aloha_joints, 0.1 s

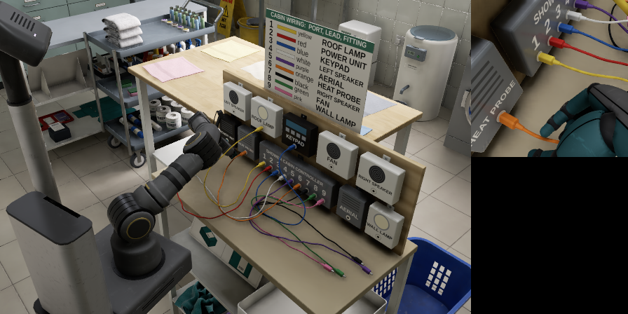R joints 23 62 64 82 87 -66 0, 645 95 94, 69 31 -65, -11 -85 -51, 8, tips 12 25 104, 13 55 105, 6 36 62. Torso joints 575. Base. Camera -547 -762 1054, 68 48 -56, 57 -82 -1
[0.409, 1.083, 1.117, 1.433, 1.521, -1.160, 0.003, 0.10, 0.012, 0.025, 0.104, 0.013, 0.055, 0.105, 0.006, 0.036, 0.062, 0.575, 0.000, 0.000, 0.000]

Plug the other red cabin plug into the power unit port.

[0.490, 0.969, 1.140, 1.691, 1.405, -1.047, -0.069, 0.09, 0.012, 0.025, 0.104, 0.013, 0.054, 0.106, 0.005, 0.037, 0.062, 0.575, 0.000, 0.000, 0.000]
